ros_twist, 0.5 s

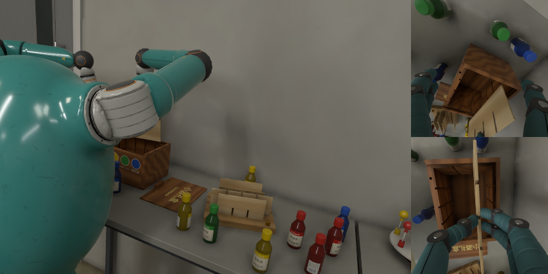R 491 67 238, 8 9 -99, 100 0 8, 0, tips 0 -8 145, 12 7 147, -12 7 146. L 411 201 209, 10 -25 -96, 91 42 -1, 126, tips 0 75 145, 12 -74 147, -12 -74 147. Base. Camera -456 -618 541, 88 37 -29, 42 -90 12

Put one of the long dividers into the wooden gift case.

right_twist: {linear: {x: -0.001, y: 0.002, z: -0.037}, angular: {x: 0.02, y: 0.00, z: 0.00}}
right_gripper: {position: 0.000}
right_thumb: {thumb_x: 0.000, thumb_y: 0.000, thumb_z: 0.000}
right_index: {index_x: 0.000, index_y: 0.000, index_z: 0.000}
right_middle: {middle_x: 0.000, middle_y: 0.000, middle_z: 0.000}
left_twist: {linear: {x: 0.000, y: 0.000, z: 0.000}, angular: {x: 0.00, y: 0.00, z: 0.00}}
left_gripper: {position: 0.126}
left_thumb: {thumb_x: 0.000, thumb_y: 0.000, thumb_z: 0.000}
left_index: {index_x: 0.000, index_y: 0.000, index_z: 0.000}
left_middle: {middle_x: 0.000, middle_y: 0.000, middle_z: 0.000}
cmd_vel: {linear: {x: 0.000, y: 0.000}, angular: {z: 0.000}}
